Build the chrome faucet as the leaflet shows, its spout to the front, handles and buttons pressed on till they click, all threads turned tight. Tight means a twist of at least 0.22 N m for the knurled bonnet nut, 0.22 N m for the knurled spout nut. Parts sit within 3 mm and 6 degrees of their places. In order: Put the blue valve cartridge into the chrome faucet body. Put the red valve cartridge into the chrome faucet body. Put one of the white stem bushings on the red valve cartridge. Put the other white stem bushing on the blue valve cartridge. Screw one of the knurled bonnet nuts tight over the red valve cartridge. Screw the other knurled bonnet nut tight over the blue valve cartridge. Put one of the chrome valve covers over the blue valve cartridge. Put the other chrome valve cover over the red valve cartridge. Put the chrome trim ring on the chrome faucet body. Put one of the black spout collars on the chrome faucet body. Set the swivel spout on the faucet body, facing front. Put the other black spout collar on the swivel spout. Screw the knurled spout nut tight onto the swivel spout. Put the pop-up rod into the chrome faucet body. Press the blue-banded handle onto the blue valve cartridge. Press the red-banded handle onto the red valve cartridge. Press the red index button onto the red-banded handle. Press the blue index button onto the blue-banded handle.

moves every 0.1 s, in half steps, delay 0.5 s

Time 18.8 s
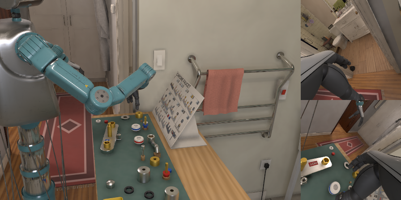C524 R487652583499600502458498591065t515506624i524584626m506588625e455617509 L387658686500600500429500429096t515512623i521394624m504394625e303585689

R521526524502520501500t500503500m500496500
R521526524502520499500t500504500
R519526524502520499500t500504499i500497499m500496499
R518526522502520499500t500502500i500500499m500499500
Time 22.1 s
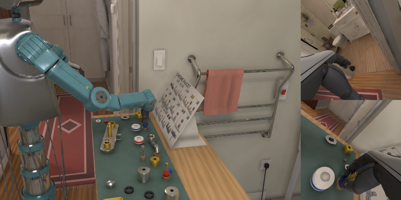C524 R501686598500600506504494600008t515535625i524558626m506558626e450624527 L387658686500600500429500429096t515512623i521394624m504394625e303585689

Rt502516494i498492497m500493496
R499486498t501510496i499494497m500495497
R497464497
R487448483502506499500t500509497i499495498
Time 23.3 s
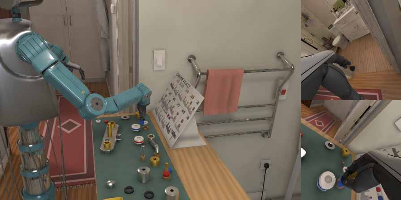C524 R494674589501600506515494599001t516538624i524554625m507555625e444628506 L387658686500600500429500429096t515512623i521394624m504394625e303585689

R436490420501528502500e421486419
R436492421501526502500e413484427
R436496421500526500500
R443498430498522501500
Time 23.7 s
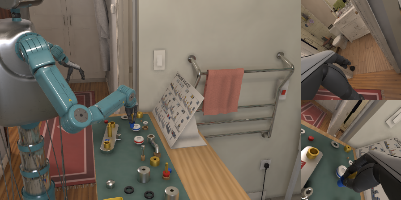C524 R480671572502600505534494594000t516539624i524554625m506555625e431628484 L387658686500600500429500429096t515512623i521394624m504394625e303585689

R455500446498518501500
R473502466498512501500
R488502485
hold
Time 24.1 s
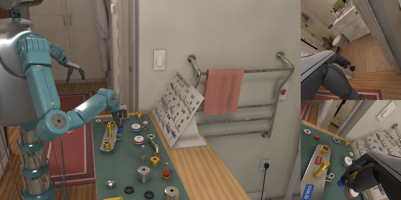C524 R467669555503600506551493586000t516539624i524554625m506555625e414625469 L387658686500600500429500429096t515512623i521394624m504394625e303585689

hold
R488510495
R476520488
R479524491
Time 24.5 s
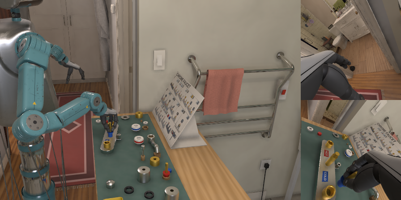C524 R459669545504600505561494579000t516539624i524554625m506555625e403622463 L387658686500600500429500429096t515512623i521394624m504394625e303585689

R493520496
R500518500
R500520500
R500524500
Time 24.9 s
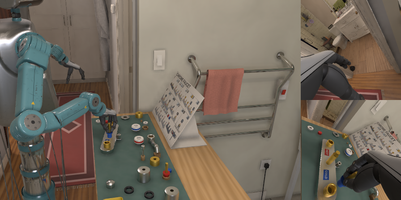C524 R458670544504600504561494579000t516539624i524554625m506555625e400621463 L387658686500600500429500429096t515512623i521394624m504394625e304585689

R500528500
R500528500
R500524500
R500514500
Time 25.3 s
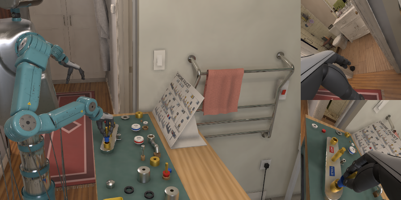C524 R456674543504600504561494579000t516539624i524554625m506555625e399622463 L387658686500600500429500429096t515512623i521394624m504394625e304585689

hold
hold
Rt500507498i499497499m500496499
R500500500t500499500i500499500m500499500
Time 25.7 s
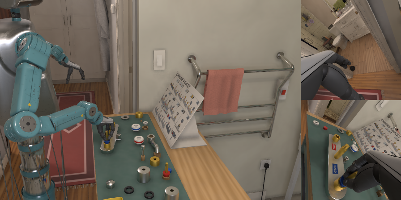C524 R456680543504600504561494579000t516539624i524554625m506555625e398623464 L387658686500600500429500429096t515512623i521394624m504394625e304585689

Ri500501500m500501500
R500500500t500499500i500502500m500502500
Rt500499500i500503500m500503500
Rt500498500i500503500m500503500
Rt500491500i501512500m500510500
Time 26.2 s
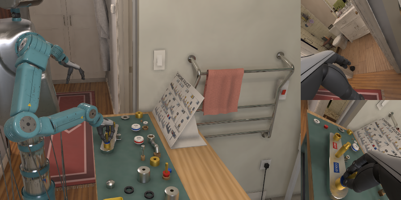C524 R456681543504600504561494579002t516537624i524554626m506555626e398623464 L387658686500600500429500429096t515512623i521394624m504394625e304585689

R500496500t500491500i500511500
R500472500i499508500
R501446498i499502500
R515430488500502500500
R537430474500504500500
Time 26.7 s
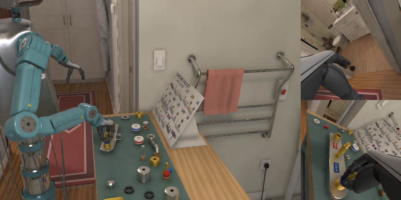C524 R456681543504600504561494579011t516534624i525559626m506560625e398623464 L387658686500600500429500429096t515512623i521394624m504394625e304585689

R563450457500506500500
R582476442500508500500
R594490432500508500500e540462479
R595494430500510500500
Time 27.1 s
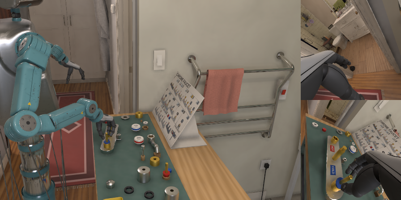C524 R457672542504600504561494579025t516527624i524567626m506567625e400620462 L387658686500600500429500429096t515512623i521394624m504394625e304585689

R594496430500510500500
R594500432500510500500
R596504432499510498500
R596506432499510498500
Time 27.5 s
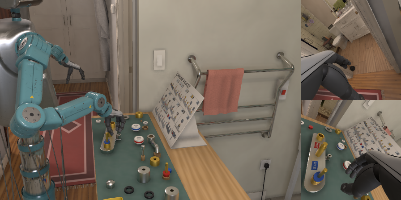C524 R472665531504600504565494576025t516527624i524567625m506567625e409612456 L387658686500600500429500429096t515512623i521394624m504394625e304585689

R594510430500510500500
R592514431500510500500
R592518433499510498500
R591520435499508498500
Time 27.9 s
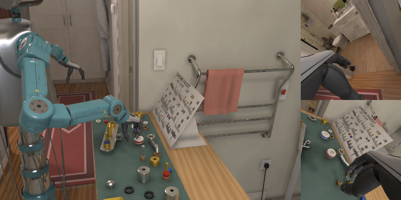C524 R492664517504600504570494571025t516527624i524567625m506567625e418605455 L387658686500600500429500429096t515512623i521394624m504394625e303585689

R575518446498508499500
R554514459
R529508476
R510504491500502500500
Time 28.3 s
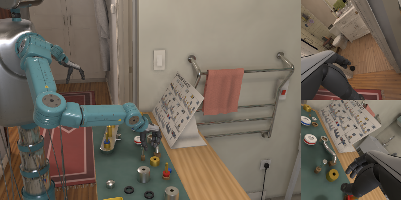C524 R512667503504600505575494566025t516527624i524567625m506567625e428604459 L387658686500600500429500429096t515512623i521394624m504394625e303585689

hold
hold
hold
R499522498
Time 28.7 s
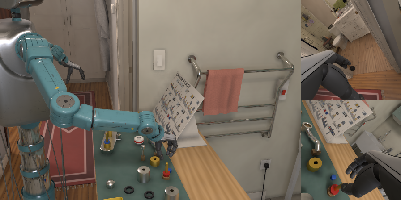C524 R524670494505600504577494563025t516527624i524567625m506567625e436607465 L387658686500600500429500429096t515512623i521394624m504394625e303585689

R499546498
R498562499
R498560499
R499548498
R500534500
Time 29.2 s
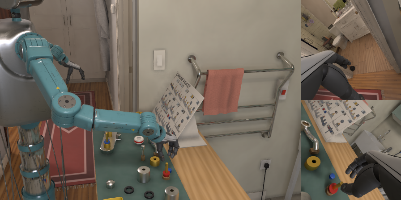C524 R524670494505600504578494563025t516527624i524567625m506567625e436608466 L387658686500600500429500429096t515512623i521394624m504394625e303585689

R500516500
R500506500
hold
hold
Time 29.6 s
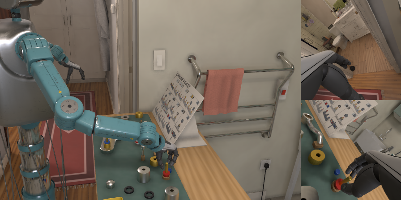C524 R523682493505600504578494563025t516527624i524567625m506567625e437614472 L387658686500600500429500429096t515512623i521394624m504394625e303585689

hold
Rt500506500i500495500m500495500
hold
Ri500494500m500495500
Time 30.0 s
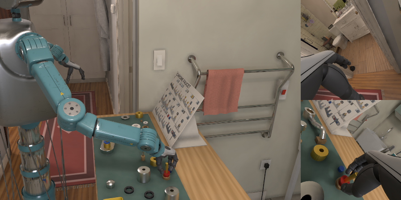C524 R524686493505600504578494563025t516527624i524567625m506567625e437615474 L387658686500600500429500429096t515512623i521394624m504394625e303585689

Rt499504500i500494500m500495500
Rt499504500i500494500m500495500
Rt500504500i500494500m500494500
Rt500504500i500494500m500494500
Rt500504500i500494500m500494500
Rt500503499i499498499m500498499
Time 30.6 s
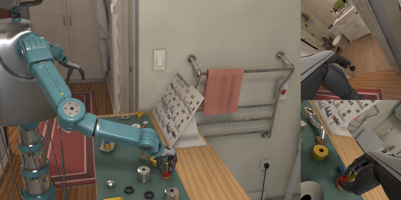C524 R524686493505600504578494563014t516532624i524561626m506561626e437615474 L387658686500600500429500429096t515512623i521394624m504394625e303585689

Rt501509497i499496498m500497497
Rt502515494i498495497m500494496
Rt502516494i498494497m500493496
R498486501t500510497i499495498m500494498
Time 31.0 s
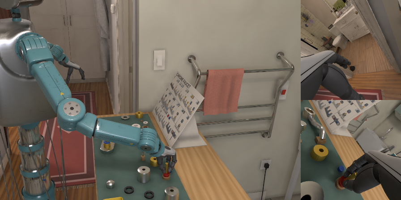C524 R524685493505600504578494563004t515536625i524554626m506555626e437615474 L387658686500600500429500429096t515512623i521394624m504394625e303585689

R497460503i499494498
R487442520500496500500
R469440549500490500500m499494497
R455444572500484500500
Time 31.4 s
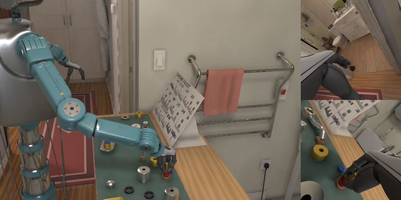C524 R524686493505600504578494563001t516538624i524554626m506555625e437615474 L387658686500600500429500429096t515512623i521394624m504394625e303585689

R447446582500482500500t500512496m499494497
R445450584501482502500t500514495i498494497m500493496
R445450584502482501500t500515494i498493497
R444460587502480501500
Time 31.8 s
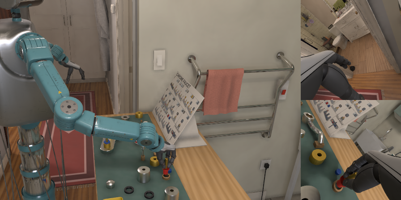C524 R522677496505600504577494564001t516538624i524553625m507555626e434610467 L387658686500600500429500429096t515512623i521394624m504394625e303585689

R441478592500480500500t500514495m499492496
R442494594500480500500
R440502594502480499500
R440506594502480501500
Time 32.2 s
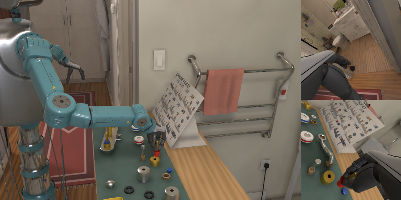C524 R511666513504600504568494573001t516538624i524553625m507555625e431604461 L387658686500600500429500429096t515512623i521394624m504394625e303585689

R440508594501480502500t500509497i498495498m499494497
R442508594500480500500
R442510594500480500500
R439510592502480501500
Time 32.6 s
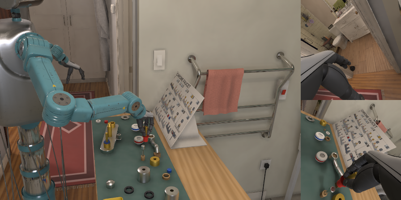C524 R499662532504600504557494582000t516539624i524553625m506555625e432605462 L387658686500600500429500429096t515512623i521394624m504394625e304585689

R439510592502480501500
R440510594500480500500
R440510594500478500500
R442510594500478500500
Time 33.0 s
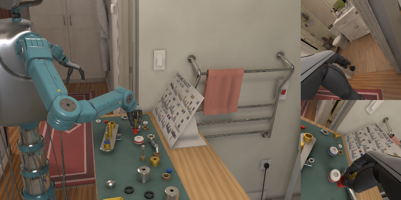C524 R486664552503600505545494589001t516538624i524553625m506555625e434614470 L387658686500600500429500429096t515512623i521394624m504394625e304585689

R441510592502480499500
R447508582502484499500
R457506565500486500500
R474504542500490500500
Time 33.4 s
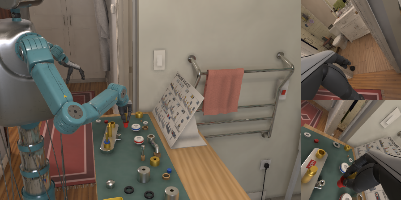C524 R473666571502600505531494595001t516538624i524553625m506555625e436624482 L387658686500600500429500429096t515512623i521394624m504394625e304585689

R488502518t499509497
hold
hold
hold
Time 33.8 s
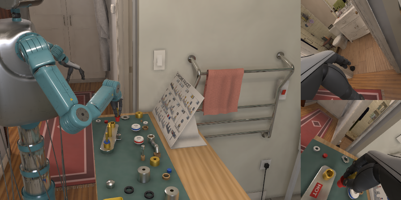C524 R462668589502600506518494598001t516538624i524553625m506555625e436631496 L387658686500600500429500429096t515512623i521394624m504394625e304585689

R488510501
R476520502
R480522503
R492518502
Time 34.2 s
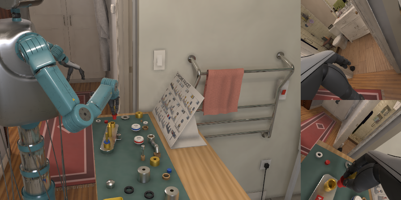C524 R459668593501600506515494599001t515538624i524553625m505555625e436631498 L387658686500600500429500429096t515512623i521394624m504394625e303585689

R498518501
R500520500
R500524500
R500528500
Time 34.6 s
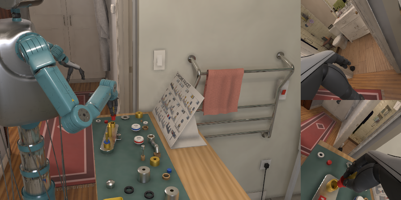C524 R456671593501600506515494599001t515538624i524553625m505555625e434633498 L387658686500600500429500429096t515512623i521394624m504394625e303585689

R500528500
R500524500
hold
R500504500
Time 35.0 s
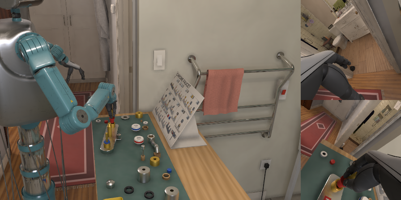C524 R456675593501600506515494599001t515538624i524553625m505555625e433634498 L387658686500600500429500429096t515512623i521394624m504394625e303585689

hold
hold
Rt499505499i500498500m500497499
Rt500501500i500500501m500499500
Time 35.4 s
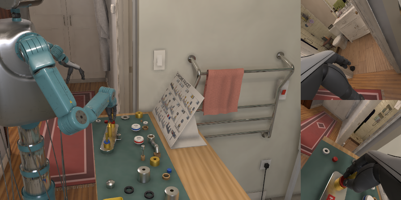C524 R456681593501600506515494599001t515538624i524553625m505555625e432634498 L387658686500600500429500429096t515512623i521394624m504394625e303585689

Rt500499500i500501500m500501500
R500500500t500499499i500502499m500502499
Rt500498499i500502499m500502499
Rt500497500i500503500m500503500
Rt500492500i500511500m500509500
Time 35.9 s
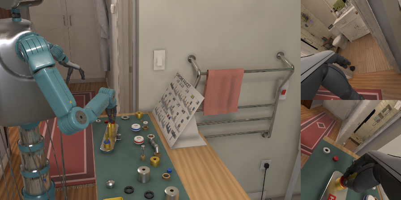C524 R456681593501600506515494599001t515538624i524554626m506555625e432634498 L387658686500600500429500429096t515512623i521394624m504394625e303585689

R500496500
R500476500t500495500i500507500m501506500
R500452500
R497434503m501500500
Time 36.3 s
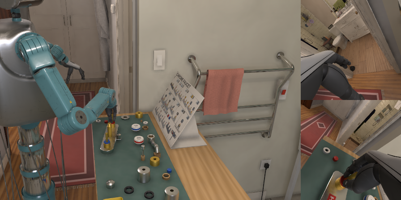C524 R456681593501600506515494599006t515536624i524556625m505557625e432634498 L387658686500600500429500429096t515512623i521394624m504394625e303585689

R492428508
R482444519e506504523
R474466527
R480486520
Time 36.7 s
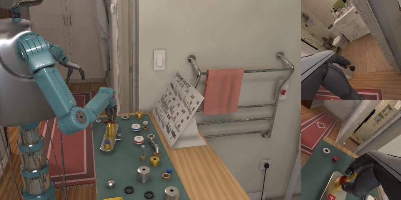C524 R456677593501600506515494599022t515529624i524565625m506566625e433634498 L387658686500600500429500429096t515512623i521394624m504394625e303585689

hold
hold
hold
Rt500499501i500502501m500499500
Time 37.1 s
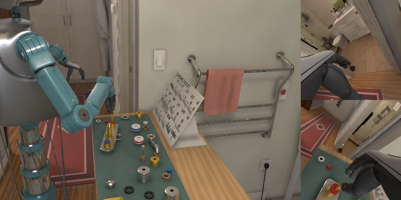C524 R453665596501600506515494599022t515528624i524566625m507565625e435634502 L387658686500600500429500429096t515512623i521394624m504394625e303585689

Rt500491502i499512502m499493496
Rt500476502i496525502m498482478
R500500500t500466500i493533499m499480462
Rt501471498i494527497m501487461
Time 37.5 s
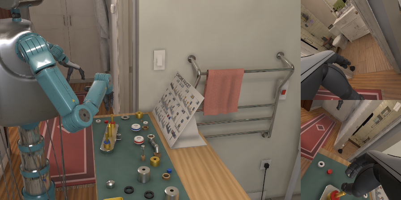C524 R452664598501600506515494599022t515528624i524566625m507565625e434634503 L387658686500600500429500429096t515512623i521394624m504394625e303585689

Rt500481496i494515496m501495475
Ri497506498
Rm500500495
Rm500501496
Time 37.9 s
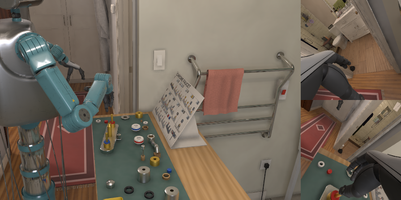C524 R452664598501600506515494599047t515507627i521591628m505547603e434634503 L387658686500600500429500429096t515512623i521394624m504394625e303585689

R497504505501500502500t500510501i500495501
R490514511500498506500t500515502i500489502
R484524517499496511500t500515498i500489501
R480528520499494511500t500513492i500487496
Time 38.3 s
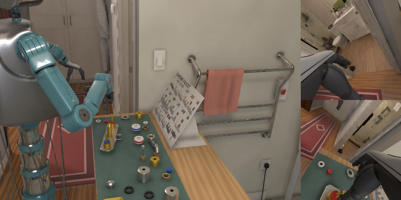C524 R452664598501600506515494599071t515488623i515606624m506543577e434634503 L387658686500600500429500429096t515512623i521394624m504394625e303585689

R479534522499494513500t501512485i500489491
R476538527500494515500t501510485i500488484
R472542528500492516500t501510490i501489486
R470544528498492515500t500505495i501491491
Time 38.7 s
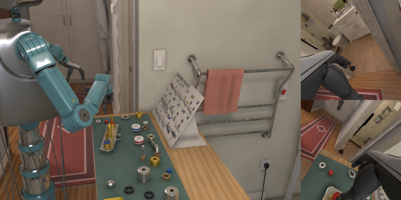C524 R450666600497600506514495599053t515501624i515595626m506544575e434635504 L387658686500600500429500429096t515512623i521394624m504394625e303585689

R472546528498492515500i500497497
R474546527498492515500t500501499
R478542526500494515500t500502500i500498500m500500499
R481536522499496513500t500501500i500498500m501500500
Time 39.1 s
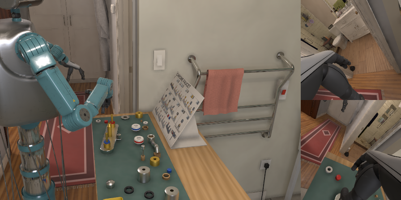C524 R444674605487599505509497599030t516516608i516578610m506544575e433637510 L387658686500600500429500429096t515512623i521394624m504394625e303585689

R482530517498496509500t500502500i500497500m500500499
R485526514500496508500t501505499i501495499m500500497
R490518511500496506500t501500500i500501500m499500500
R495508505t500499500i500502500m500500501
